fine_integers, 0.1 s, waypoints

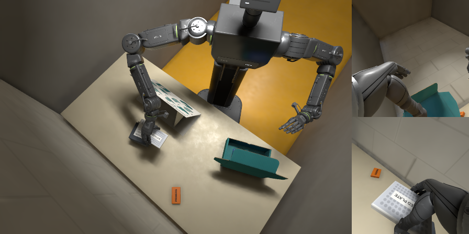R 522 -341 193, 13 21 -97, 95 -30 7, 81, tips 12 -8 104, 17 87 105, 3 86 106, -11 86 103, -23 89 85. L 357 285 280, 64 -69 -34, -32 17 -93, 81, tips 12 10 103, 18 -88 105, 3 -89 106, -10 -90 103, -24 -88 86. Base. Camera 756 -94 1264, -32 -14 -94, -25 97 -6
52168,-34087,19255,-24317,-18083,-3604,8060,1235,-820,10378,1723,8667,10499,317,8589,10558,-1080,8564,10250,-2337,8866,8507,35659,28455,27955,-9766,21068,-15480,8060,1242,1025,10294,1795,-8771,10473,345,-8938,10556,-1023,-9041,10260,-2362,-8774,8583,0,0,0

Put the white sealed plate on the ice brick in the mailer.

52098,-33972,19240,-24320,-18085,-3603,6729,1151,3583,10285,1632,6176,10796,403,7195,10556,-1056,7563,10341,-2319,8804,8511,35586,28552,27996,-9672,21017,-15541,8060,1248,1015,10333,1799,-8905,10385,351,-8884,10547,-1017,-9036,10263,-2326,-8758,8582,188,7663,298
